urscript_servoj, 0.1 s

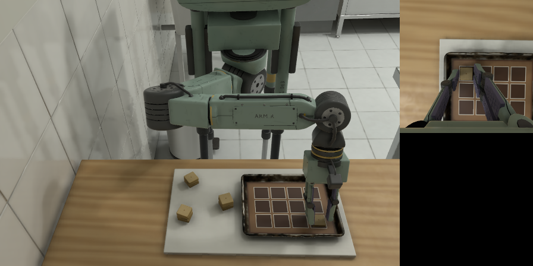R joints 40 108 -73 118 95 -92 -99, 667 161 44, 32 0 -95, 1 -100 0, 31. Torso joints 509. Camera 1178 -46 772, -73 -7 -68, -5 100 -6
servoj([0.6904, 1.8880, -1.2800, 2.0647, 1.6602, -1.6127, -1.7349])
rq_move(189)
set_torso([0.509])

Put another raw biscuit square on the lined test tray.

servoj([0.7279, 1.9282, -1.2363, 2.0618, 1.7138, -1.6420, -1.6925])
